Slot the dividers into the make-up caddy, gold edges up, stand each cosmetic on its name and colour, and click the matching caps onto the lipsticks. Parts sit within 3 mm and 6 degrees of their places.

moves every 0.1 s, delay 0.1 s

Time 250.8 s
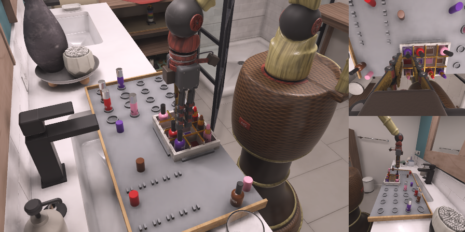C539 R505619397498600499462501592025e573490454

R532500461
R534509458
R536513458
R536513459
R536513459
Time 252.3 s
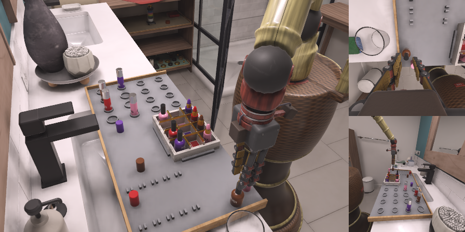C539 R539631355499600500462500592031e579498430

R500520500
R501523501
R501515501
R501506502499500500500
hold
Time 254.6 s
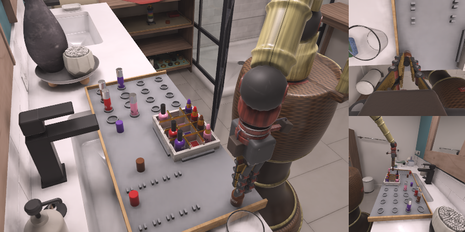C539 R539639355500600500462500592014e577502427

R488468520
R481470531
R475474539
R473478541
R472481542
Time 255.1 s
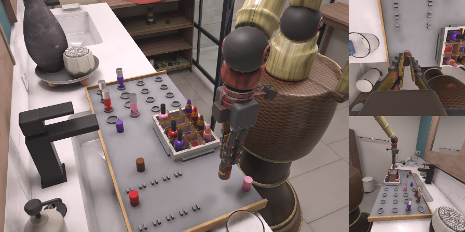C539 R529625370500600499462501592014e577494441

R473481542
R473481542
R473480542
R472480542
R472480542
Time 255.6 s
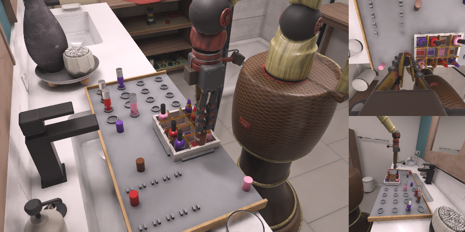C539 R514616392500600499462501592014e577489454

R472481542
R472482542
R472485543
R473492542
R478511534
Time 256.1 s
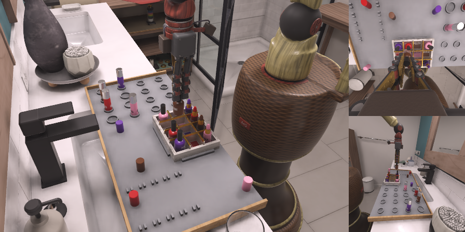C539 R500608413500600499462501592014e576486463

R484530524
R492539514
R497535507
R500525502
R501516501
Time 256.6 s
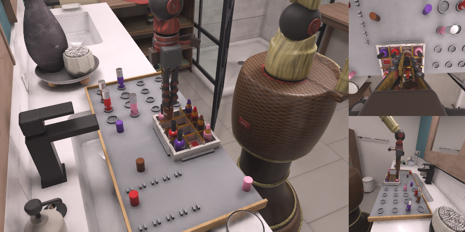C539 R495625420500600500462500592014e567491461

R501506501
hold
R500499501
R500499501
hold
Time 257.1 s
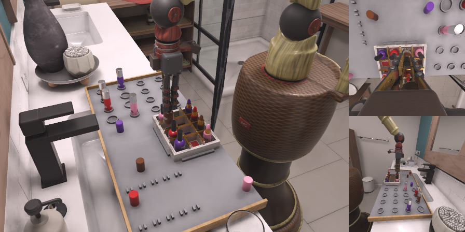C539 R495627420499600500462500592014e566492460

hold
R501507501
R500516501
R500520501
R500517501499500500500
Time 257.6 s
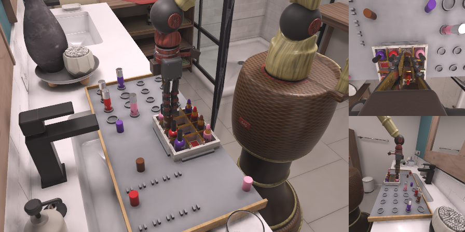C539 R495633420500600500462500592014e563494459

R501512501
R502508501
R501503501
hold
R500499501
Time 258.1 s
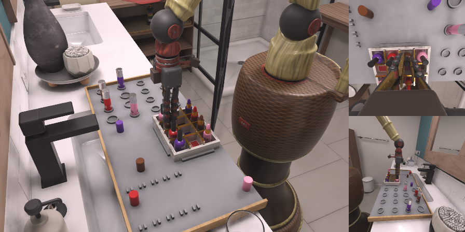C539 R495637420500600499462501592014e561495458

hold
R500499502500500500511
hold
hold
R501499501
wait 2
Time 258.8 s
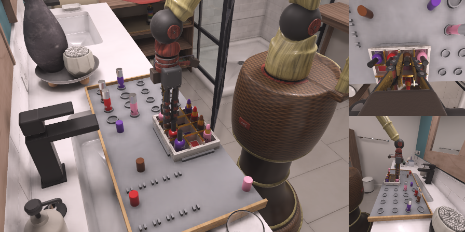C539 R495637420500600499462501592025e561496458

hold
hold
R500486501
R499473502
R497458504
R494453507500500500510
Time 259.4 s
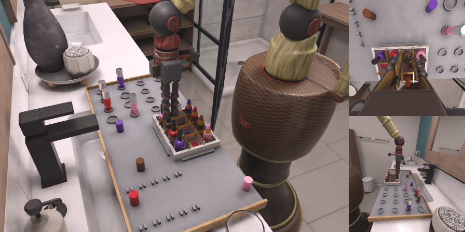C539 R494628420499600499462501592025e566492460

R483463516
R471481526500500500516
R463498533
R459504534
R460507535501500500500
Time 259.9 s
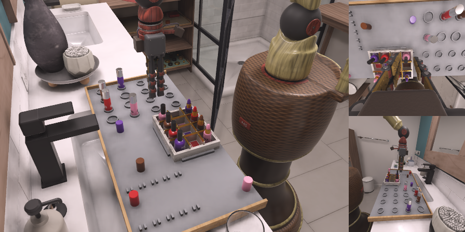C539 R479619433500600499462501592041e561492465

R463508534
R469511529
R477513522
R487514513
R496513506
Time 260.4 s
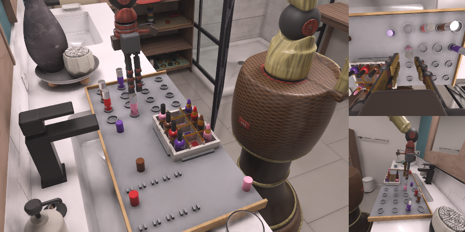C539 R464626446500600499462501592041e549498468

R501508501
hold
hold
hold
hold
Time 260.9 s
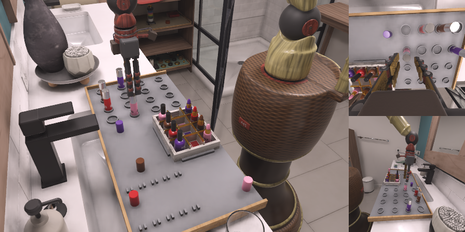C539 R464628446499600500462500592041e548499468

hold
hold
R502498499
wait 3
R501509501
R501519501
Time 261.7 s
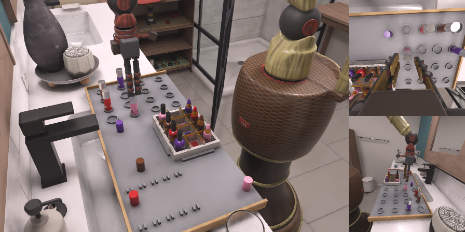C539 R464628446499600500462500592041e548499467

R501521500
R500514500
R502507500
R502501501
hold
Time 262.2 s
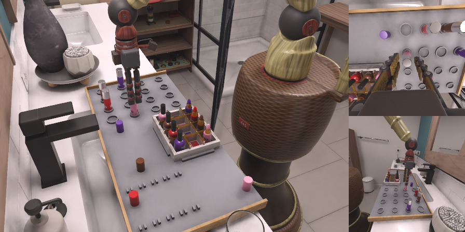C539 R464637446500600500462500592041e545502467

R501498500500500500477
hold
hold
hold
hold
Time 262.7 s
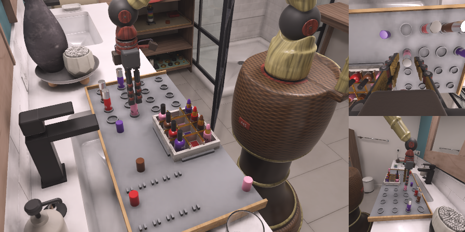C539 R464637446500600500462500592041e544502467

hold
hold
hold
hold
hold
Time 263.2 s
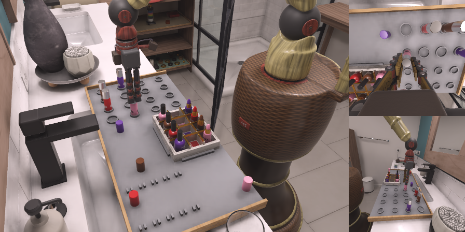C539 R464637446500600500462500592023e544502467

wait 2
R501486500
R503473500
R508459497
R517454493
R526454487
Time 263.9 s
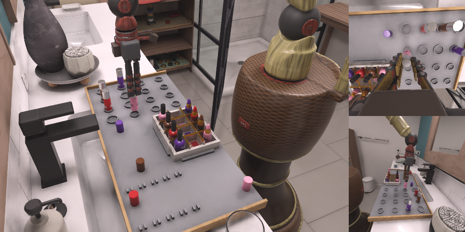C539 R466625445499600499462500592023e553495468

R535462482
R541471479
R544478477
R546486476
R547493476
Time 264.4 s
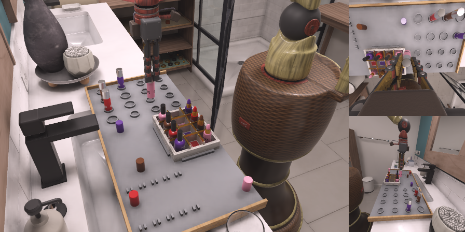C539 R486609435499600500462500592023e573487468

R545506478
R540519481
R528529487
R515531493
R506526498
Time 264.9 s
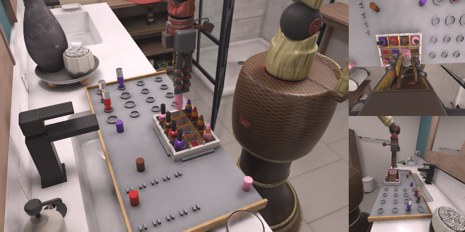C539 R505617425499600500462500592023e578487466

R502516501
R502507502
hold
hold
hold
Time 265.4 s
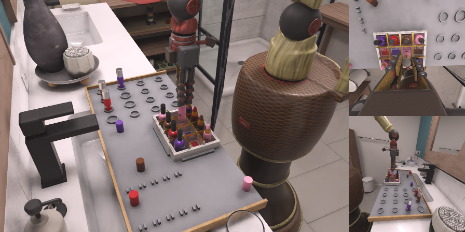C539 R506624424500600500462500592023e576488465

hold
hold
R500498502
hold
R500499502
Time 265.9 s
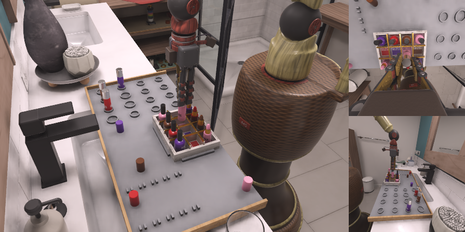C539 R506624424500600500462500592023e576488465

R500499502
hold
hold
R501507501499500500500
R501516501498500500500
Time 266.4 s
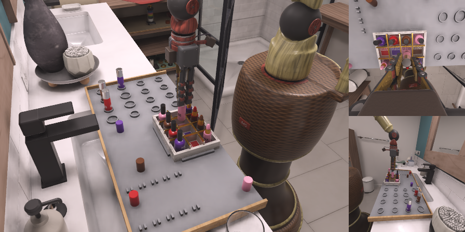C539 R506625424500600499462501592023e575488465

R500520501
R500517501
R501513501
R501508502
R501503502
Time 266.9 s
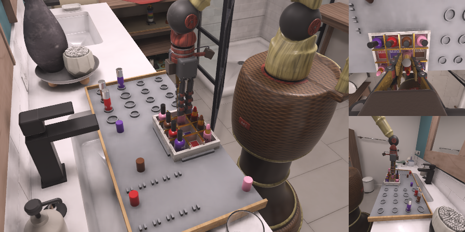C539 R505634424500600498462502592023e571491462

hold
hold
R501500501500500500512
hold
hold
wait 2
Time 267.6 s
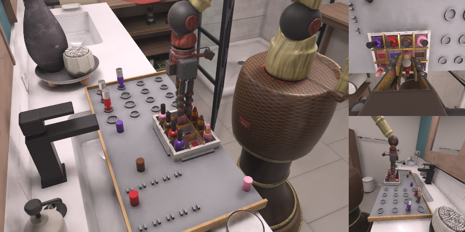C539 R506634424500600498462502592025e571491462

hold
hold
hold
hold
hold
R500485501
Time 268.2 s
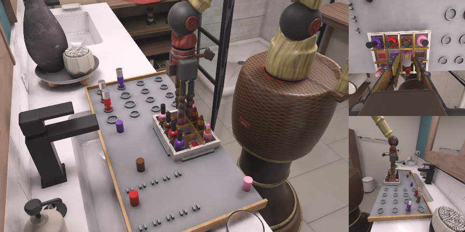C539 R506634424500600498462502592035e571491462

R499470502
R496454503
R490450506500500500505
R474465512
R458488519501500499506
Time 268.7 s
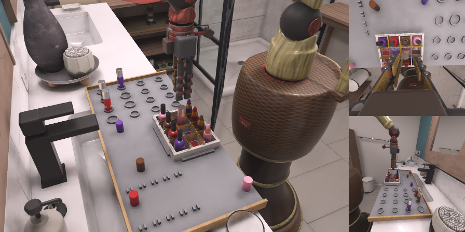C539 R501615427499600498462502592035e577486468

R448504523
R446508523
R448508524
R450507525
R449508525
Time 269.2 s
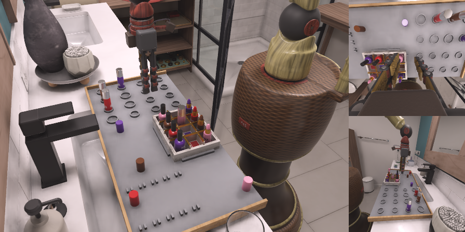C539 R473619438501600498462502592041e557493467

R448509524
R448509523501500501500
R450509522
R456509520501500502500
R463508517
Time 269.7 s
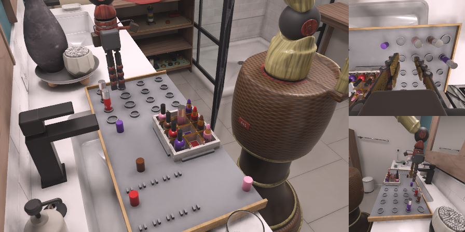C539 R447624450501600499462501592041e537505469

R476508511
R488510505
R497506501
hold
hold
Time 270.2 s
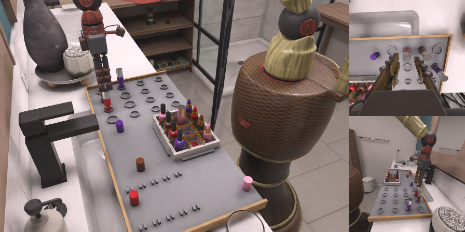C539 R439628453500600499462501592041e532510469

hold
hold
hold
R502498499
R503498498
hold
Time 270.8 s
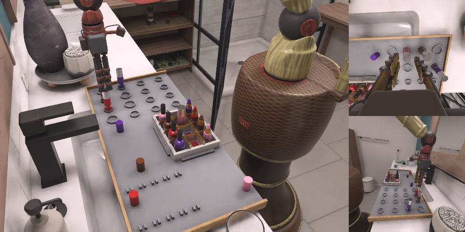C539 R440628453499600499462500592041e532509469

hold
hold
R501509501
R501518501
R502521500
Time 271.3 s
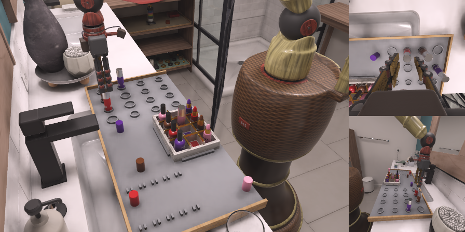C539 R440632453500600499462500592041e530511469

R501514500
R502507500
hold
hold
R502498499500500500477
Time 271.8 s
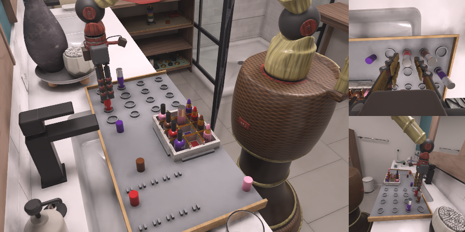C539 R440636453499600499462500592041e529513469

hold
R501498500
hold
hold
hold
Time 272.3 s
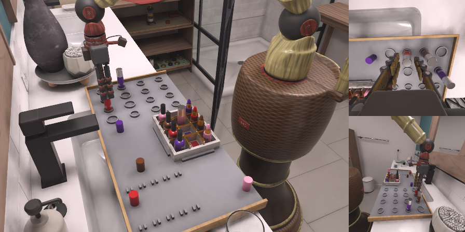C539 R440636453500600499462501592033e529513469

hold
hold
hold
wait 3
R503486498
R506474496
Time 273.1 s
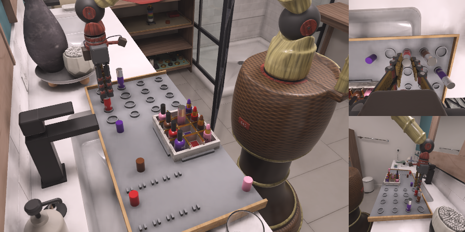C539 R440636453500600499462500592023e530512469

R518465488
R532467481
R541471474
R544478471
R545483470
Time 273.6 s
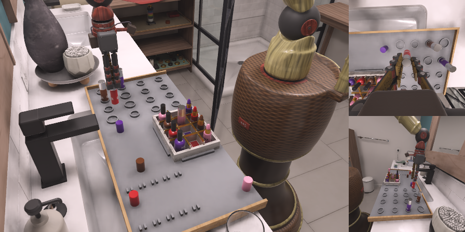C539 R453621444499600500462500592023e545500466

R545485470
R545486471
R545486471
R545486471
R546486470
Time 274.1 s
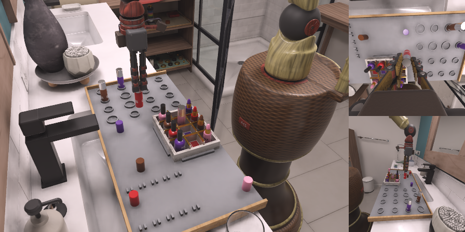C539 R476614428499600500462500592023e563491463

R546486470
R545486471
R545489471
R545495471
R543507473
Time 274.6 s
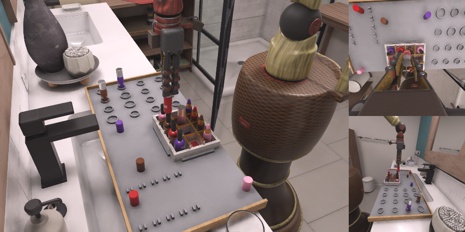C539 R500608412499600500462500592023e578486463

R538518476
R526528483
R515531491
R507526497
R503517500
